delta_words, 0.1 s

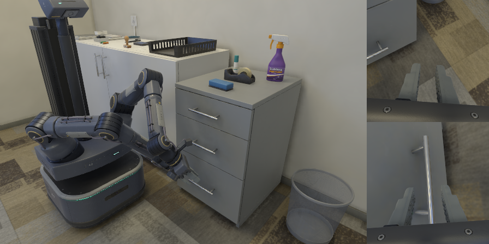R 33 804 983, 71 70 2, -56 59 -58, 36. L 47 633 786, 64 76 9, 18 -3 -98, 21. Camera 1041, 0 43 90, 100 1 0

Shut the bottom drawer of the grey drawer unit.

R left 26 up 32 near 8 tipaway 0 L right 0 tipaway 0
